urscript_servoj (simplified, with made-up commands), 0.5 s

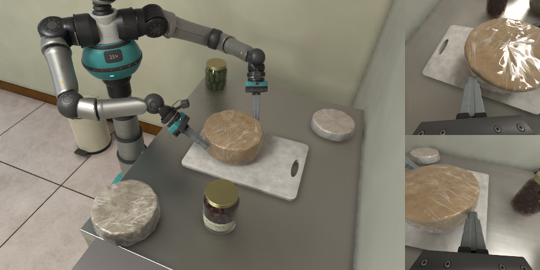R joints 61 4 -83 85 -149 46 36, 470 228 1045, 49 63 -61, 80 -60 3, 0. L joints -18 63 28 94 -97 65 -32, 401 465 1053, 58 -20 -79, -36 -93 -3, 0. Torso joints 385. Camera 1214 -55 1798, -70 26 -66, 34 94 0
right: servoj([1.0703, 0.0769, -1.4493, 1.4855, -2.5956, 0.8043, 0.6332])
right: rq_move(255)
left: servoj([-0.3188, 1.1083, 0.4800, 1.6440, -1.6947, 1.1318, -0.5653])
left: rq_move(255)
set_torso([0.385])

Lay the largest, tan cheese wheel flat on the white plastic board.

right: servoj([1.0212, 0.0613, -1.4490, 1.3983, -2.6092, 0.6779, 0.6018])
left: servoj([-0.1664, 1.0980, 0.2649, 1.5713, -1.6636, 1.0403, -0.6109])
